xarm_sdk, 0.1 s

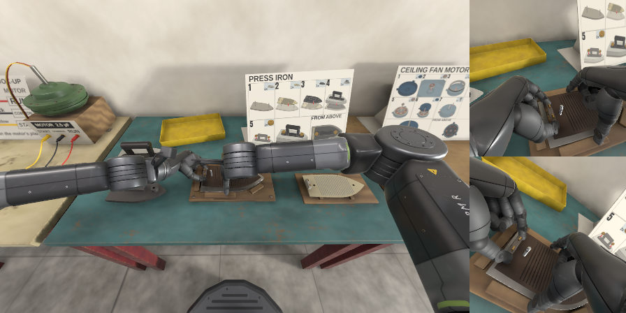R 484 29 39, -1 11 -99, 100 4 -1, 71, tips 15 -12 123, 15 105 124, 6 43 74, -10 40 66, -22 39 60. L 483 103 58, 2 -62 -78, -100 -3 0, 17, tips 16 -25 124, 16 -70 125, 6 -44 68, -10 -41 60, -21 -41 54. Base. Head 0 37. Camera 165 1 479, 68 0 -73, 0 -100 0
right.set_servo_cartesian([483.6, 29.4, 38.7, -179.5, -6.1, 92.2])
right.set_gripper_position(630)
right.move_thumb(15.2, -11.9, 123.0)
right.move_index(15.1, 105.3, 123.8)
right.move_middle(6.5, 43.3, 74.0)
right.move_ring(-10.1, 40.2, 66.2)
right.move_little(-21.7, 38.8, 59.8)
left.set_servo_cartesian([482.7, 103.4, 58.5, -179.9, -38.4, -88.2])
left.set_gripper_position(153)
left.move_thumb(15.5, -24.8, 124.1)
left.move_index(15.6, -70.2, 125.4)
left.move_middle(6.4, -44.0, 67.7)
left.move_ring(-10.3, -41.4, 59.8)
left.move_little(-21.2, -40.8, 54.1)
base.move(0.0, 0.0, 0.0)
head.move(0.0, 37.2)

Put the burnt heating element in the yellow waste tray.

right.set_servo_cartesian([483.9, 29.3, 38.7, -179.4, -6.1, 92.1])
right.set_gripper_position(449)
right.move_thumb(15.2, 3.9, 124.7)
right.move_index(15.1, 93.8, 125.5)
right.move_middle(6.5, 43.3, 74.1)
right.move_ring(-10.2, 40.2, 65.6)
right.move_little(-21.5, 38.8, 60.0)
left.set_servo_cartesian([482.7, 103.6, 58.4, -180.0, -38.4, -88.2])
left.set_gripper_position(24)
left.move_thumb(15.4, -29.7, 123.3)
left.move_index(16.1, -65.5, 124.5)
left.move_middle(6.4, -44.3, 67.7)
left.move_ring(-10.3, -41.5, 59.6)
left.move_little(-21.5, -40.8, 53.4)
